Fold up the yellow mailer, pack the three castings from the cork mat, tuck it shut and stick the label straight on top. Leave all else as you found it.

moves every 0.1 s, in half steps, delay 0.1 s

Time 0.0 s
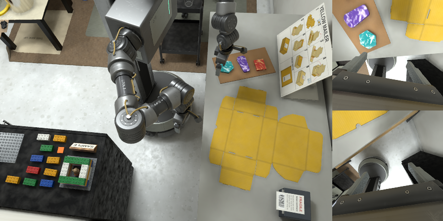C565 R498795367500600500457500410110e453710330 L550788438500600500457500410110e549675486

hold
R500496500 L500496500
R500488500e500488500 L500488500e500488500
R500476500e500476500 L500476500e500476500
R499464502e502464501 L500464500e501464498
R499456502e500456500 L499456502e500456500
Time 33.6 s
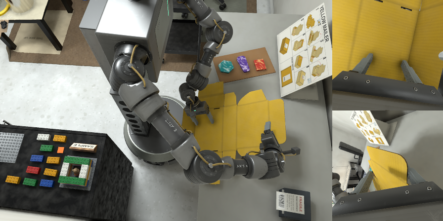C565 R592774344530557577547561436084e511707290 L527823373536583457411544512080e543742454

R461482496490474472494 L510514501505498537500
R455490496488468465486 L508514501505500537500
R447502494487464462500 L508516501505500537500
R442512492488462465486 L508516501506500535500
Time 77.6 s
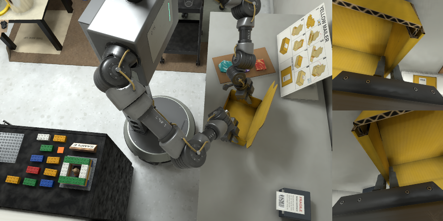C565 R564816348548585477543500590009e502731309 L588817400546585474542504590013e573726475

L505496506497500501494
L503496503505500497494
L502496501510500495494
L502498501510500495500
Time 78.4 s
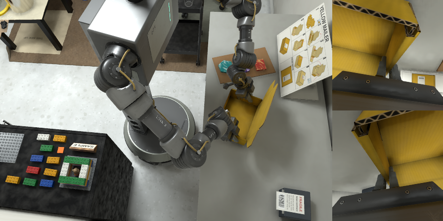C565 R564816348548585478543499590009e502730309 L589817402548585477543501590009e573726474

hold
R497508497497502503507 L502504501505500497507
R499510497492504504500 L501508503508504496500
R499522497 L501520503
R499534497 L501528503
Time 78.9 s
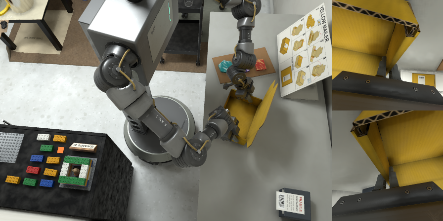C565 R564817349547585476544501590010e503731310 L589817402548585478544499590009e573726473

R499534497 L499532502
R499530496 L499528502
R501524496 L499526502
R501524496 L499526502
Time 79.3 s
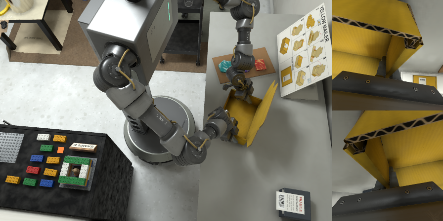C565 R564820349547585476544501590010e503732312 L589820402548585477544499590010e572727472

R501526496 L501528503
R502528494 L502530501
R502528494
hold
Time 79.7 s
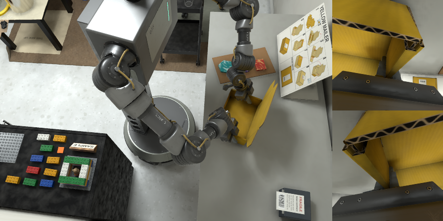C565 R564821349546586477544501590009e503732312 L589821402547586478544499590010e572727472

hold
R504532495 L504532501
R504536495 L504538499
hold
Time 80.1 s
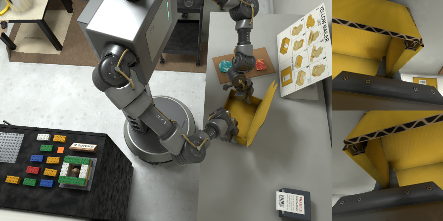C565 R564821349545586477544501590009e503733312 L588821402546586479544498590010e571728472

L504536499
hold
hold
hold
